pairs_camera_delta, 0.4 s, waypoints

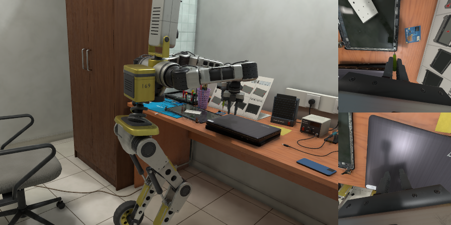R 365 -1 1659, -3 94 34, 93 15 -34, 26. L 359 -86 1876, -6 95 31, 85 -11 51, 10. Base. Camera 1320, 4 -96 -29

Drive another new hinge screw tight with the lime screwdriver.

R: position x=+0 y=+0 z=+0 | L: position x=+0 y=+0 z=-1 rotation rx=+3.5 ry=-53.2 rz=-17.3 grip=-10 | base forward=+0 left=+0 turn_left=+0.0
